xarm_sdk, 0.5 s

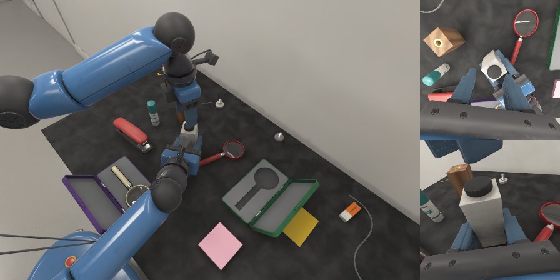R 621 -121 42, 83 44 -34, 47 -88 0, 44. L 619 -114 151, 4 -2 -100, -36 -93 1, 49. Base. Camera 333 -414 619, 46 35 -82, 64 -77 3
right.set_servo_cartesian([621.0, -121.3, 41.6, -179.9, -70.2, 27.7])
right.set_gripper_position(397)
left.set_servo_cartesian([619.0, -113.7, 150.8, 179.6, -2.7, -21.0])
left.set_gripper_position(443)
base.move(0.0, 0.0, 0.0)

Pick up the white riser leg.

right.set_servo_cartesian([620.3, -121.5, 34.8, -179.9, -70.1, 27.7])
right.set_gripper_position(308)
left.set_servo_cartesian([616.6, -121.7, 144.9, 179.9, 0.0, -22.4])
base.move(0.2, -0.1, 0.0)
